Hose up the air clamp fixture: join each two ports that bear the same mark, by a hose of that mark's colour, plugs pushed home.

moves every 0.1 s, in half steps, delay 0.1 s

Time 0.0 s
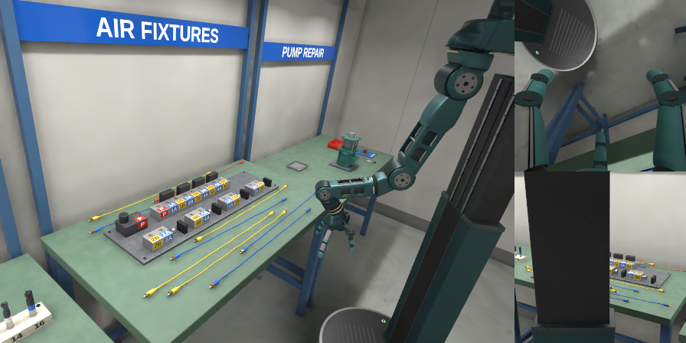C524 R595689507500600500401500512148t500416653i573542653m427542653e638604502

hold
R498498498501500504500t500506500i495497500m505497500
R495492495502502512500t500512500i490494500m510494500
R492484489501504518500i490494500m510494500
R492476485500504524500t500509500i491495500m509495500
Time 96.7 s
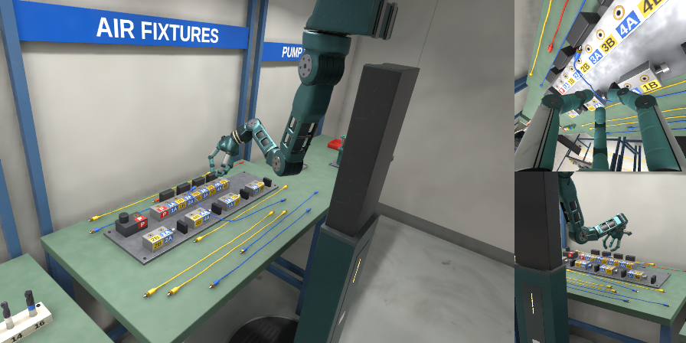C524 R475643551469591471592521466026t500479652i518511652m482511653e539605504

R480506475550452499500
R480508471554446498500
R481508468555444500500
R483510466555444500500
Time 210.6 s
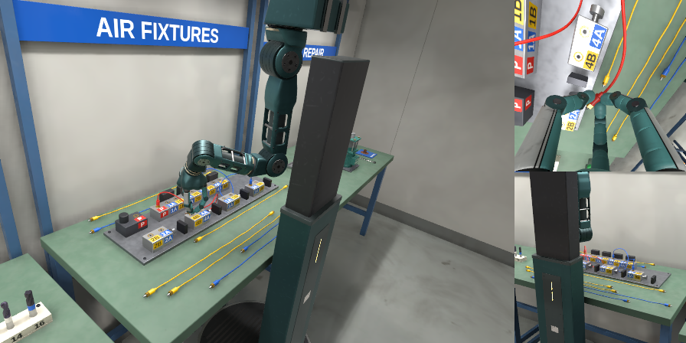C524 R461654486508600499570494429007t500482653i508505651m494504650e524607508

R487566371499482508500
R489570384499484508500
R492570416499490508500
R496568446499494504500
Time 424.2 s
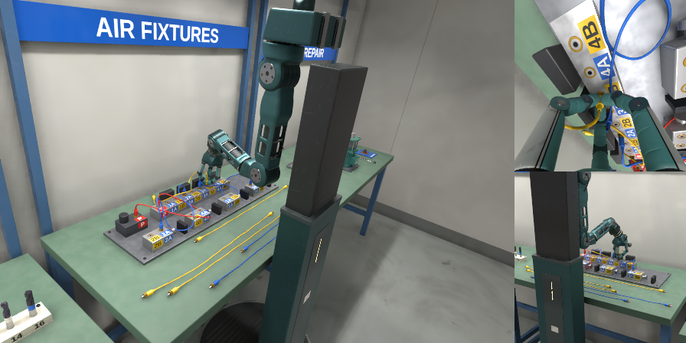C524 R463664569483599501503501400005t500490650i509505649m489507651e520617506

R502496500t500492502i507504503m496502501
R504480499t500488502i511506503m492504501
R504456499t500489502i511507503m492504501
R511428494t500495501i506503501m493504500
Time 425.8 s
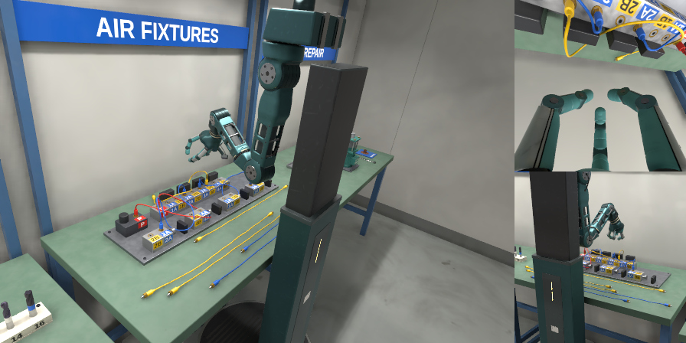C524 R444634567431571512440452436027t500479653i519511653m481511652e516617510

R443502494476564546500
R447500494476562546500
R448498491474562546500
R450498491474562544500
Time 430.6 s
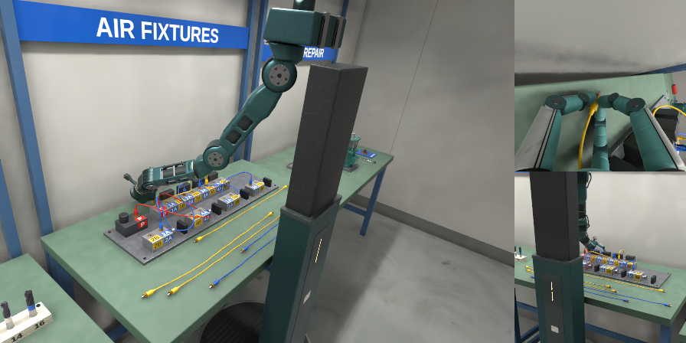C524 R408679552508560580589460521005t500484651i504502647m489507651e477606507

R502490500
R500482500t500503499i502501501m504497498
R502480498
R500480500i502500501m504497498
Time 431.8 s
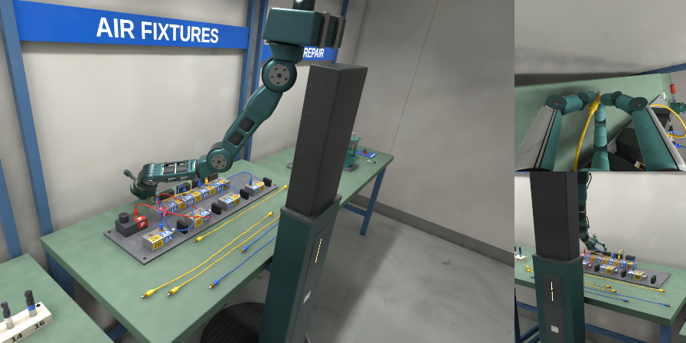C524 R408674551508560579589460521010t500484651i508505650m488507652e481608507

R501464496m503497499
R501452494m503497499
R503446492m503497498
R502444488500502500500t500503499m502497498
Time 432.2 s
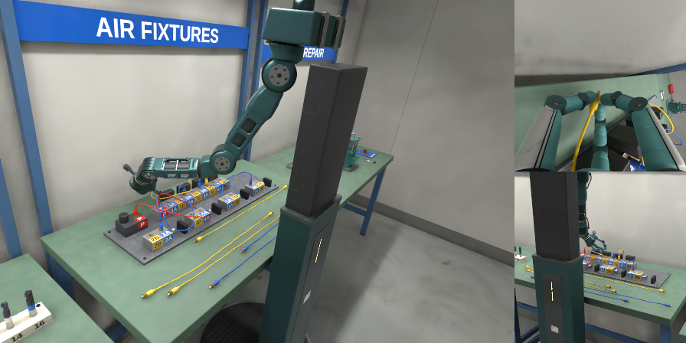C524 R408667550508560579589460521010t500484652i508505650m488507653e483609507

R501442482i500500501m502497499
R500436476500504500500m502497499
R502434469502506500500m502497499
R506432471502506500500t500504498i498499499m503496498
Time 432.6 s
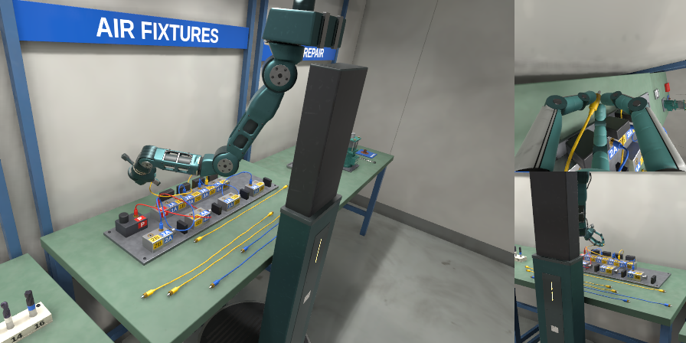C524 R409654546509561579590460520010t500484652i508505650m488507653e486610505

R510430474500506500500i497498498m505495497
R519424481500508500500i499499499m503496498
R525420488500510500500i499499499m504495497
R527420494498512498500t500505498i498499499m505495497
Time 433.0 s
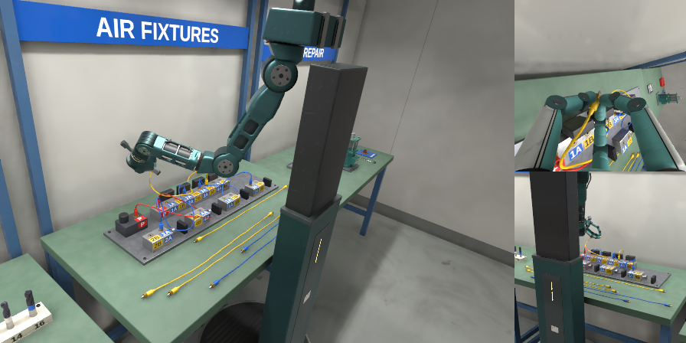C524 R412639541513561579591461516008t500484651i506504649m488507652e485610503

R528420498498512498500t500506498i497498499m506494497
R529424502500512500500t500507497i497498498m507494496
R531430508500512500500i497498498m508493495
R537434521500512500500m508493495
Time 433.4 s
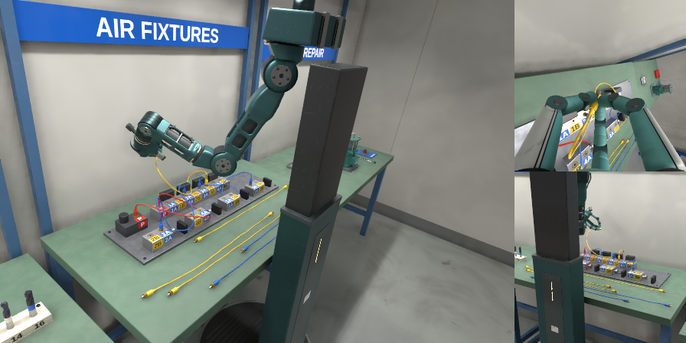C524 R418623541519562577592461509005t500485651i504502648m488507652e483609503

R545436534500512498500t500508496i498499499m508493495
R551442545500512498500t500505498i501501501m505495498
R552450553500512500500t500506498i500500501m506494497
R549462556502514500500t500505498i501500501m505494497
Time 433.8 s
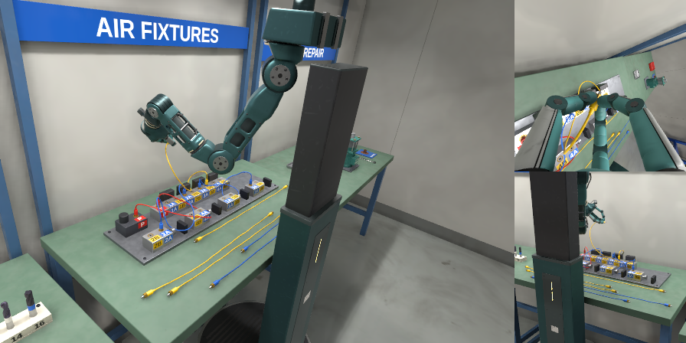C524 R428610548525562574592461502005t500485651i504502648m488507652e482608505

R545472556502514500500i501501501m504495497
R538480555502512498500t500504498i502501501m503496498
R536484553500512498500t500503498i503502501m503496498
R534488554500514500500m503496498
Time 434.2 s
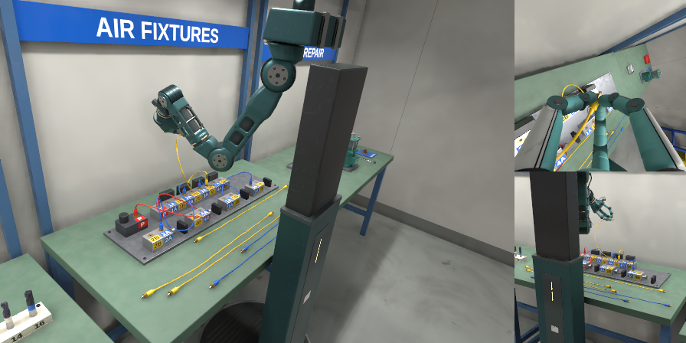C524 R437604560532562572592461494007t500485652i505503649m488507652e482608510

R534490556500512500500m503496498
R532492554500510500500m503496499
R530494550502510500500m503496499
R525496547502510500500m503496498
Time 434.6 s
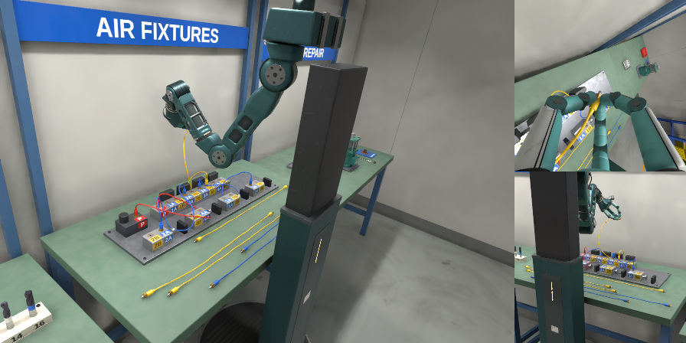C524 R444602571537562569591461486009t500484651i507504650m488507653e482608516

R520498541500508500500m504496497
R512500527500504500500m504495497
Rm503496498
Rm503496498
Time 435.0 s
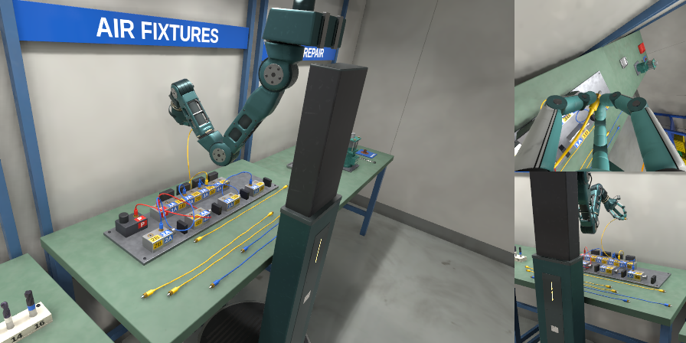C524 R448602578541562567590461481008t500484651i507504650m488507653e483607520

Rm503496498
Rm503496498
Rm503496498
R503500504m503496498
R511500519500502500500m503496498
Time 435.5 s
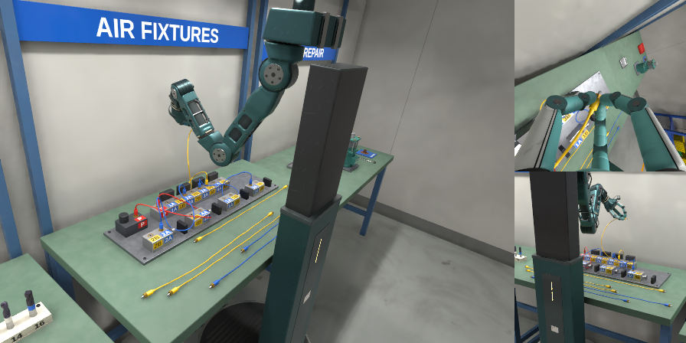C524 R448602578541562567590461481009t500484651i507504650m488507653e483607520

R521500533498504500500m503496498
R529500544498504500500m503496498
R532500550498504502500m503496498
R536500553498504502500m503496498
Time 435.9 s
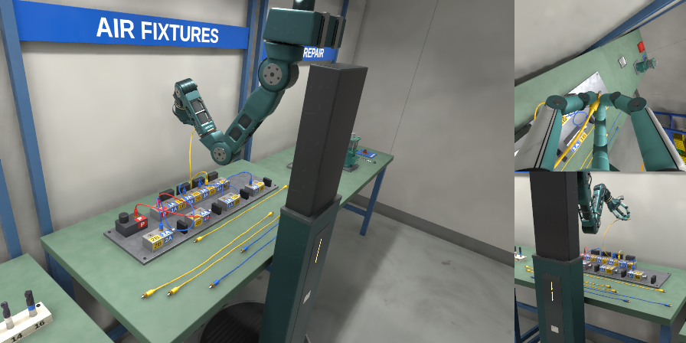C524 R451602584542562566590461480009t500484651i507504650m488507653e484607523

R539500557498506500500m503495498
R541502559500506500500m503495498
R543504560500506500500m503495498
R547504562498506502500m503495498
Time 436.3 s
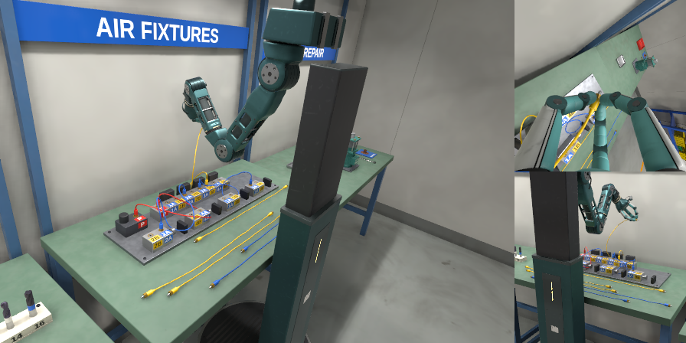C524 R459602596544563564589461477009t500484651i507504650m488507653e487607529

R550504565498506502500m503495498
R554506567496508503500m503495498
R557510569496510503500m503495498
R561512570497512505500m503495498
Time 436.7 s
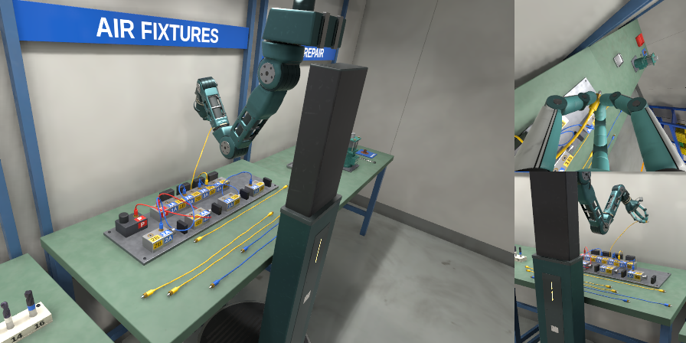C524 R469604609547565560588462473009t500484651i507504650m488507653e491606536

R565518569495514505500m503495498
R568522565495514505500m503495498
R567524559495514505500i499500500m504495498
R568528549495516507500t500505499i498499500m505494497
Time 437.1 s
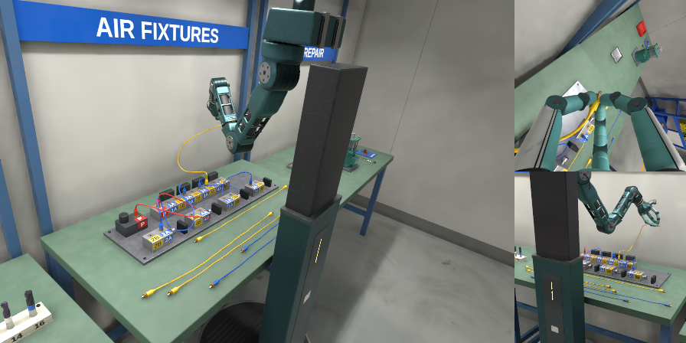C524 R483607624550569553586463466009t500484651i507504650m488507653e496604544

R569530540493518509500t500503499i500500501m503495498
R575536529494520511500m503495498
R584542520492524513500m503496498
R588550505490524514500m503496498
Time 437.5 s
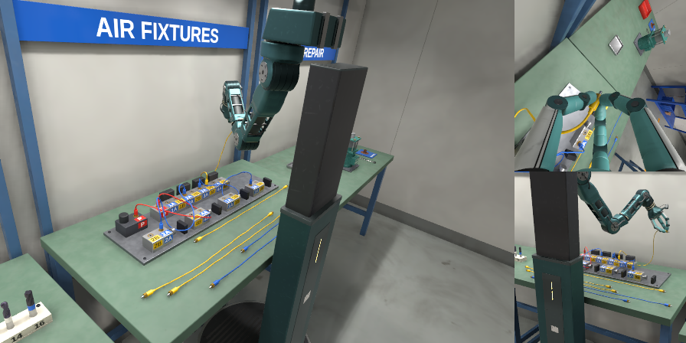C524 R497614633552574543584466456008t500484652i507504650m488507653e503603550

R588552493490524516500m503496498
R578554480492524515500m503496498
R568552468492524515500m503496498
R559548461494522515500m503496498
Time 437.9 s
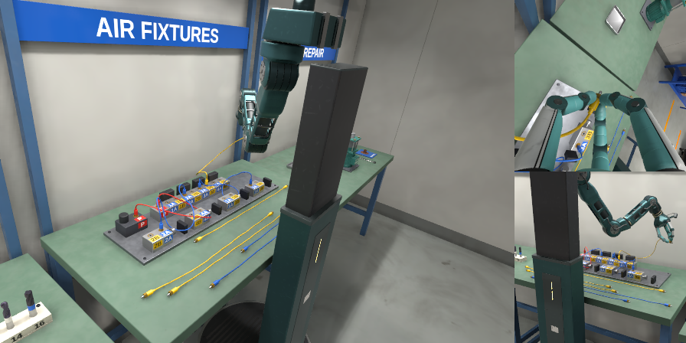C524 R515625632550582528578472444008t500484652i507504650m488507653e512605549

R556548457494520515500m503496498
R556550455494520515500m503496498
R554548456494520515500m503496498
R550548458494518515500m503496498
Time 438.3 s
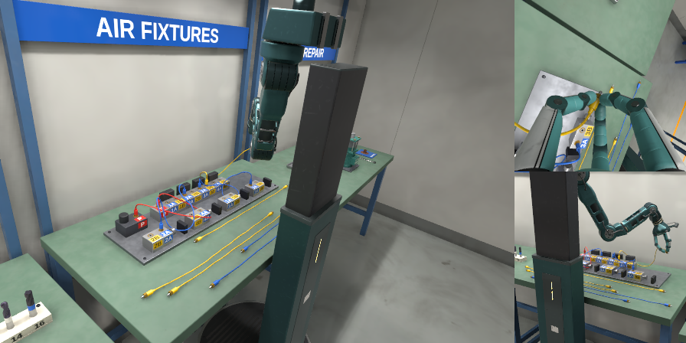C524 R527636623544588517571477434008t500484652i507504650m488507653e518609542

R547548461494518515500m503496498
R541546460496516513500m503496498
R533546461497512510500m503496498
R527544464497508510500m503496498
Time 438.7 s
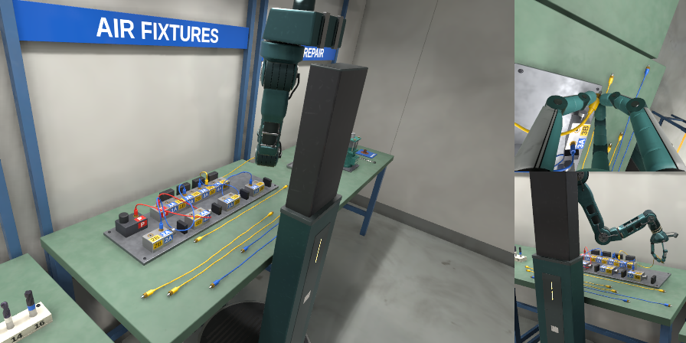C524 R537646614536593508565482426008t500484652i507504650m488507652e523612535

R523542464497508508500m503496498
R519540467499508508500m503496498
R514538470499506508500m503496498
R507542481m503496498
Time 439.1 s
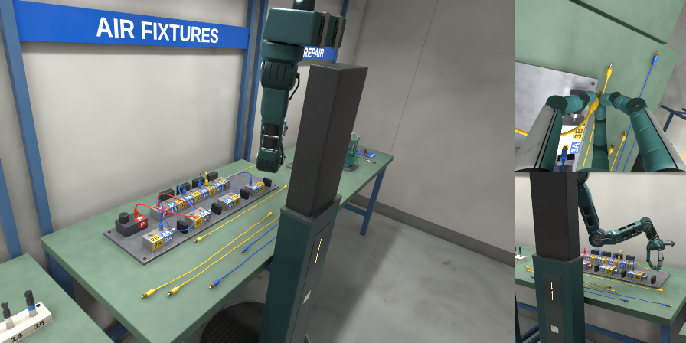C524 R542655607530595505561485422008t500484652i507504650m488507652e524614528

R501548492m503496498
R498542498m503496498
R494530501m503496498
R496516501m503496498
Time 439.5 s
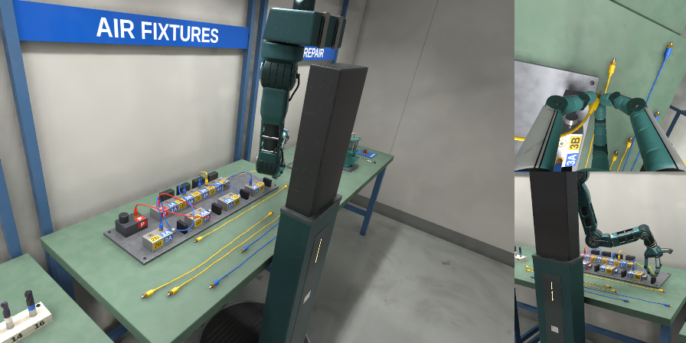C524 R543664604527596504560486422008t500484652i507504650m488507652e524615524

R498508500m503496498
Rm503496498
Rm503496498
Rm503496498
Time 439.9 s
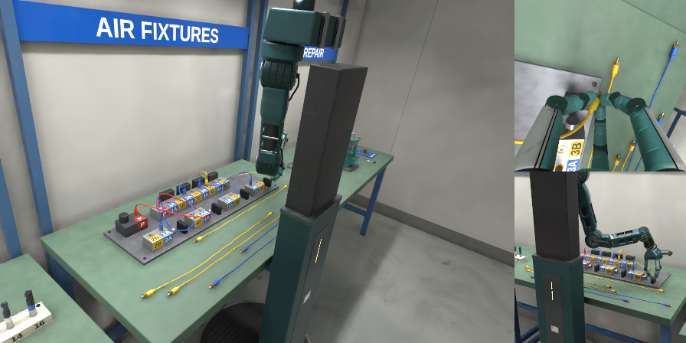C524 R542666604528596504560486422008t500484652i507504650m488507652e524615524

Rm503496498
Rm503496498
Rm503496498
Rm503496498
Rm503496498
R498500498m502496499
R494504499m502496499
R492508497m502496499
R492508497m503496498
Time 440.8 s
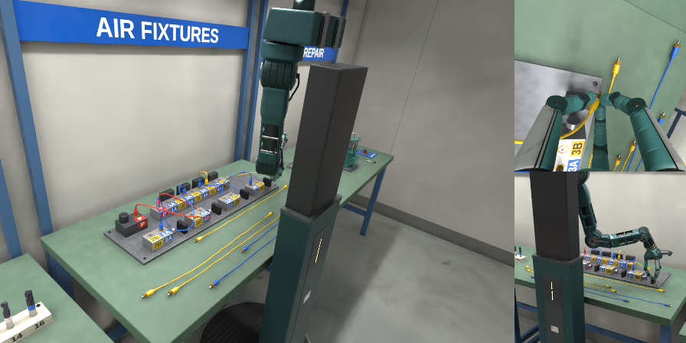C524 R541667604528596504560486422008t500484652i507504650m488507653e524615524

R493506497m503496498
R493508497t500502499m502496498
R492510497i501501500m502497498
R490512497m502497499
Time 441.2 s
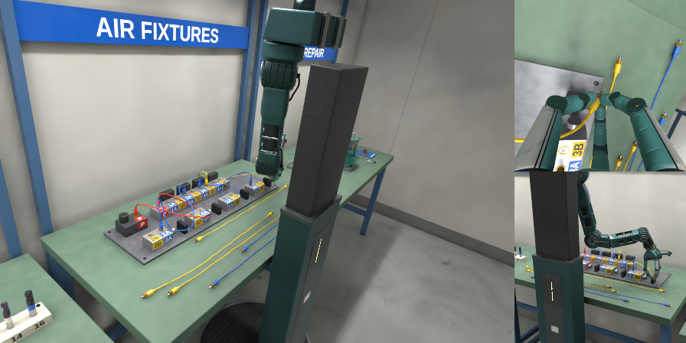C524 R541667604528596504560486421008t500485651i507504650m488507652e524615523

Rt500502500m502497499
Rm501498499
Rt500501500m501498499
Rm501499500
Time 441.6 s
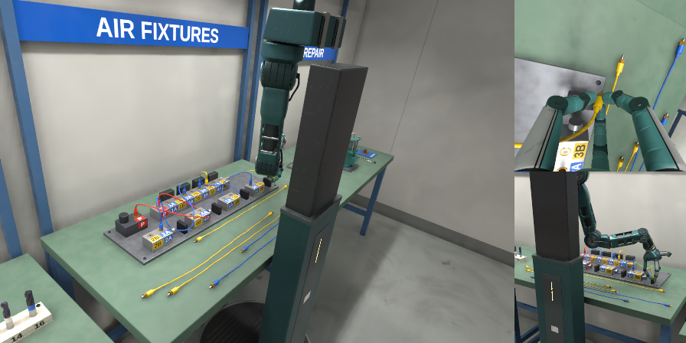C524 R540669604528596504560486422011t500485652i511506652m488507652e523616523

R496502499
hold
hold
Ri495496497m502499499
